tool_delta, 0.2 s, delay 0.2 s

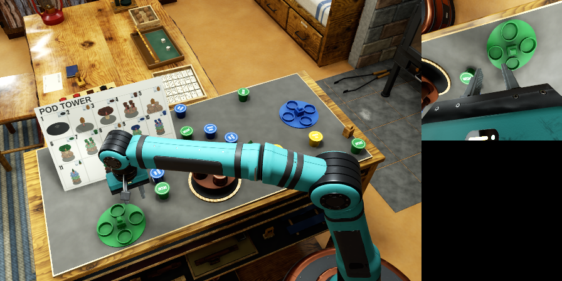R -257 972 638, 1 100 0, -93 1 -38, 42. Camera 1097, -2 75 66, 100 2 0

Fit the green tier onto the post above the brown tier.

R508563540499500500500
